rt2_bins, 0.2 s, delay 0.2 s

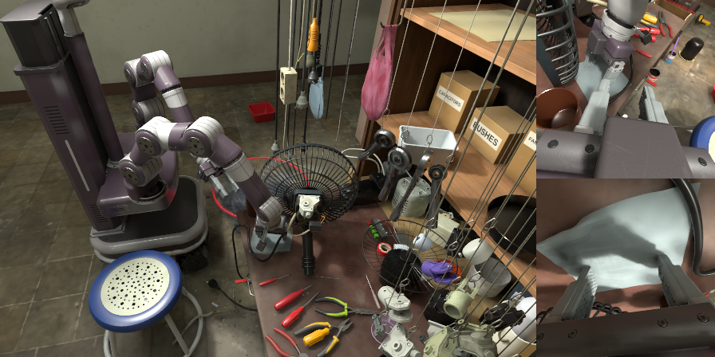R 455 -349 17, 13 35 -93, -94 35 0, 77. L 329 -263 167, 44 -78 -45, -87 -50 0, 40. Camera 280 -1108 915, 16 75 -64, 98 -20 0

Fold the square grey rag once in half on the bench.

0 128 128 128 128 128 128 47 128 128 128 128 128 128 147
